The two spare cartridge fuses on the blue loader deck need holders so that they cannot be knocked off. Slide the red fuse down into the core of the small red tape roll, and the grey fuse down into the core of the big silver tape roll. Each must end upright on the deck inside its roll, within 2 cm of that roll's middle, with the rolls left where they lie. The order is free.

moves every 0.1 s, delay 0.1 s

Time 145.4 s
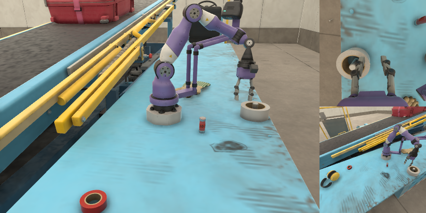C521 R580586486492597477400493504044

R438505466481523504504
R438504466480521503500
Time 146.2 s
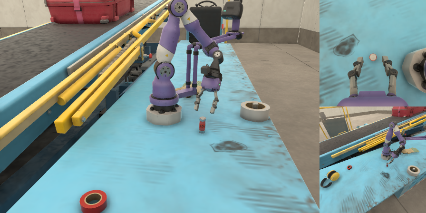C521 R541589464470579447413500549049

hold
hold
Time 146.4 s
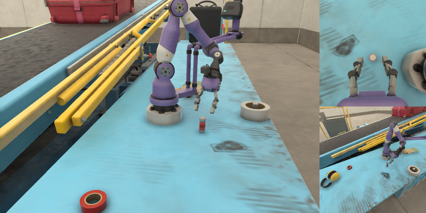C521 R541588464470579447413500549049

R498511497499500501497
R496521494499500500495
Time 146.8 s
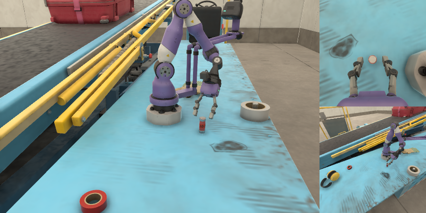C521 R540594463469578446413500549049

R498511498
R500503499
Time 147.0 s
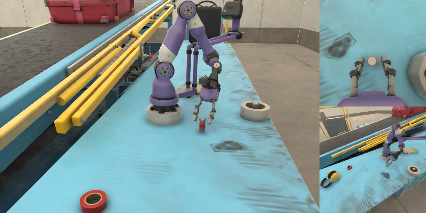C521 R539598462469578446413499549044

hold
R500500500500500500468
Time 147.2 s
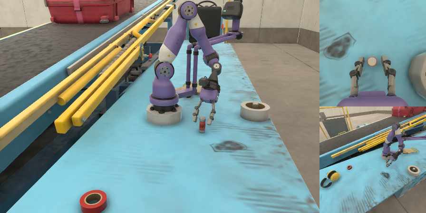C521 R539599462469578446413500549044

hold
hold
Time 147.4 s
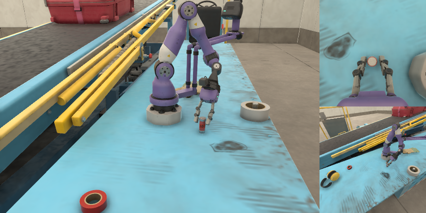C521 R539599462469578446413500549024

hold
hold
hold
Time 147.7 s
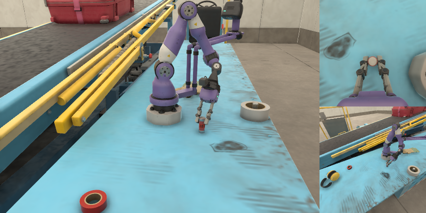C521 R539598462469578446413500549021

R501485499
R501470496501500500500
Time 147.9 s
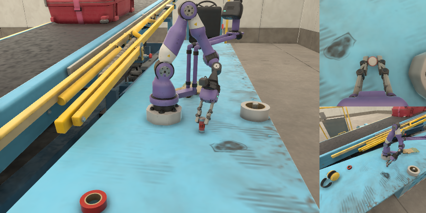C521 R539598462469578446413499549021

R497464482505500500500
R491465466509500501500
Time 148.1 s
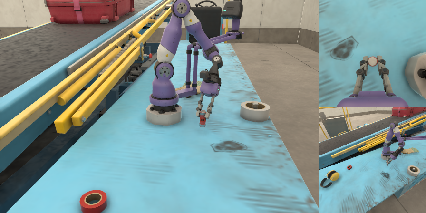C521 R539590460470580448413499549021

R483478453510499500500
R477494445509498499500
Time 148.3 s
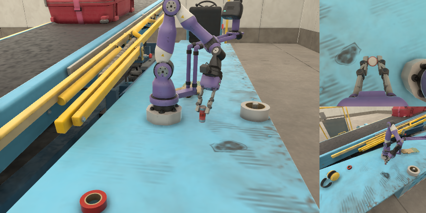C521 R537583451470584455413495548021

R475503442506498497500
R474505442504498496500
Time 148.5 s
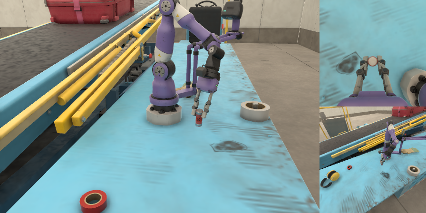C521 R531583439472588461412493547021

R471504443502498496500
R468504444500498497500
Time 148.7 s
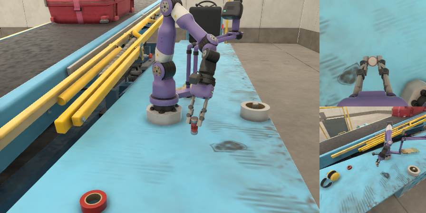C521 R526585427475590463411494546021

R465503446499498497500
R462503448497498497500
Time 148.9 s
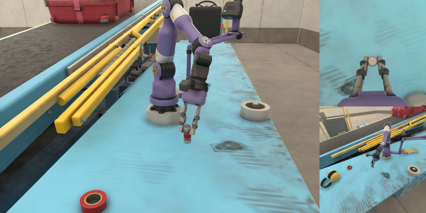C521 R518586415478590464411496545021

R459502450496499498500
R456502452495499499500
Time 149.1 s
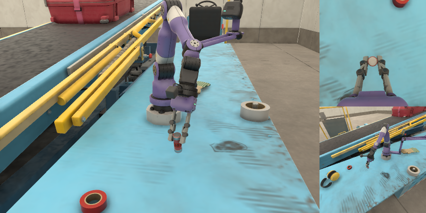C521 R510586403481590462410499544021

R453502454494499500500
R451501457493499501500
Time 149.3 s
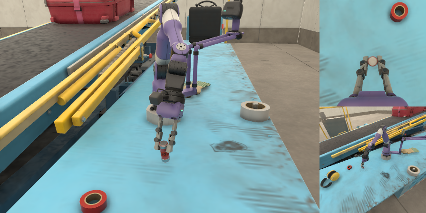C521 R500587393482589459410501543021

R448500459493500503500
R446500462492500504500
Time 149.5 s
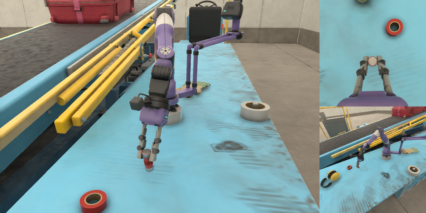C521 R489587384481587455410503542021

R445502467492500505500
R446504472493501505500
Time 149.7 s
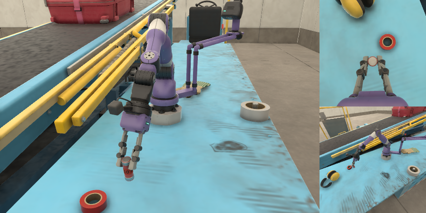C521 R478587376479584450409502542021

R456508480494501505500
R469510489496500504500
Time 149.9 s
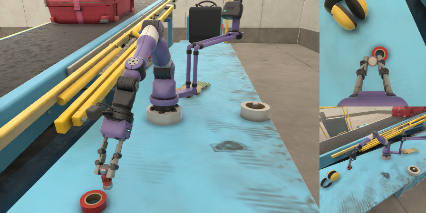C521 R466588371476581447410501543021

R485507495498500502500
hold
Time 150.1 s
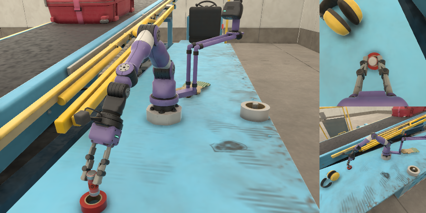C521 R461591369474579445410500543021

R499500500
hold
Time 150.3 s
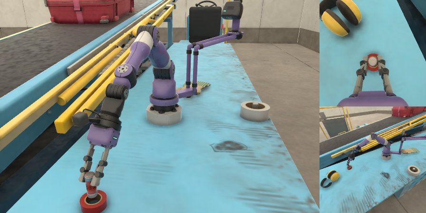C521 R461591369474579444410500543021

R500501500
R501504500
R501507501
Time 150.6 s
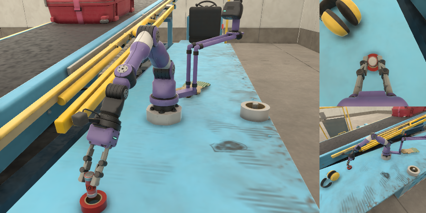C521 R460591369474579444410500543021

R500509501
R500511500
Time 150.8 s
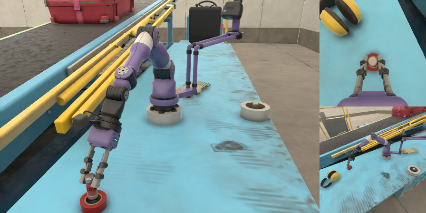C521 R461592369474579444410500543021

R500511500
R500509500
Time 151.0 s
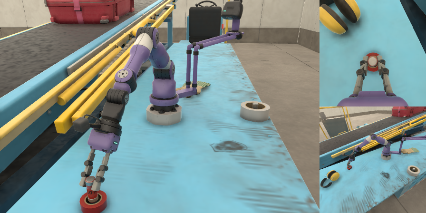C521 R461595369474579445410500543021

R500508500
R500506500500500500525
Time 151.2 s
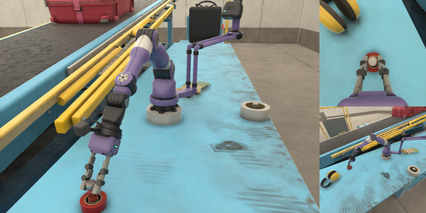C521 R461597369474579444410500543021

hold
hold
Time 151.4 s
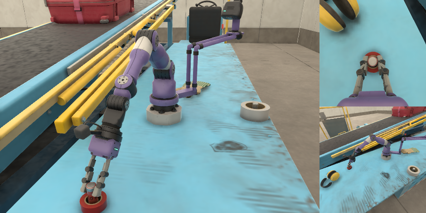C521 R461598369474579444410500543021

hold
hold
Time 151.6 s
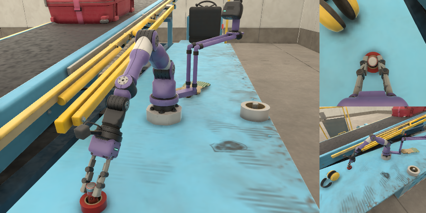C521 R461598369473579444410500543021

hold
hold
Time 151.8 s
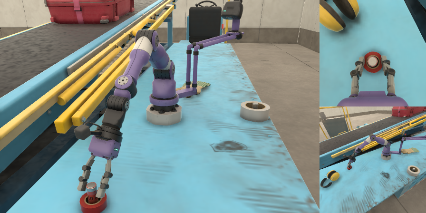C521 R461599369474579444410500543047

hold
R500487500
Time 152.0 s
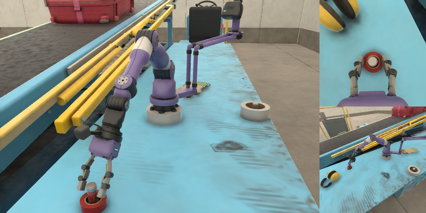C521 R461599369474579444410500543046

R500473501500500500520
R502460504
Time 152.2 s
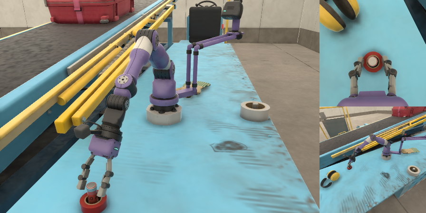C521 R461596369474579445410500543046

R503454507500500500536
R504460507
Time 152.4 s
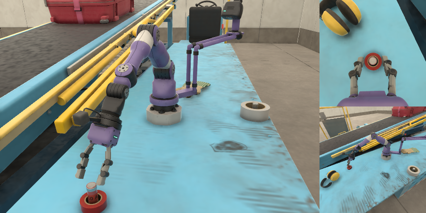C521 R461588370474579444410500543046

R503472506
R502486504
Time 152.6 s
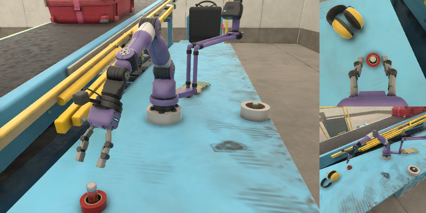C521 R462579371474579444410500543050

R501496501
hold
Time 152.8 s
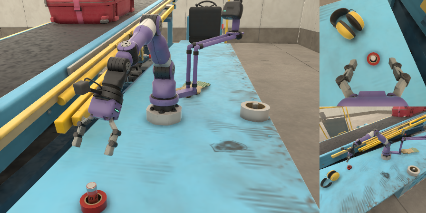C521 R462575372474579444410500543082

hold
hold
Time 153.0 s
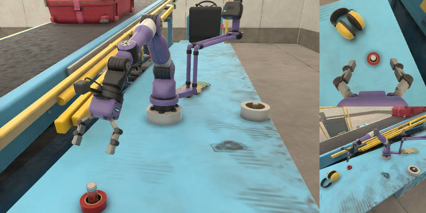C521 R462575372474579444410500543082

hold
hold
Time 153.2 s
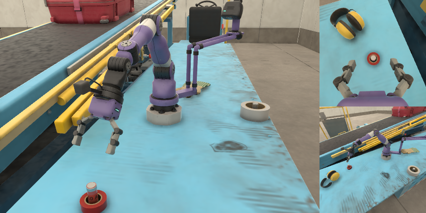C521 R462575372474579444410500543082

hold
hold
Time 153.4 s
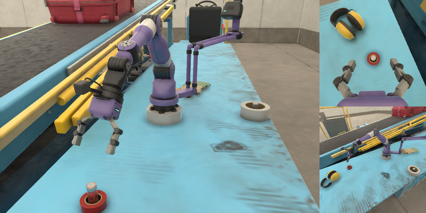C521 R462575372474579444410500543082

hold
hold
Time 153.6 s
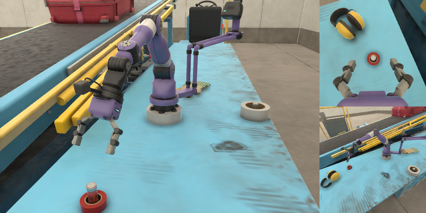C521 R462575372474579444410500543082

done
